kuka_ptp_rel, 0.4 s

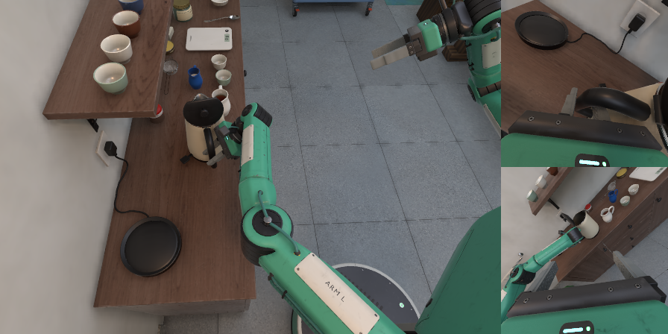R joints 62 59 -20 125 -95 86 48, 535 -266 447, 62 49 -61, 28 -87 -40, 110. L joints 82 -3 -98 45 -136 95 123, 800 77 118, 39 63 -67, 91 -39 15, 29. Torso joints 657. Camera 390 357 885, 32 -39 -86, -74 -67 2

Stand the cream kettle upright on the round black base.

R: PTP_REL {A1 -0.03, A2 0.21, A3 0.23, A4 0.35, A5 0.19, A6 0.01, A7 0.20}
L: PTP_REL {A1 1.64, A2 0.93, A3 0.56, A4 2.41, A5 0.48, A6 1.94, A7 -0.02}
L: GRIP(18.6)
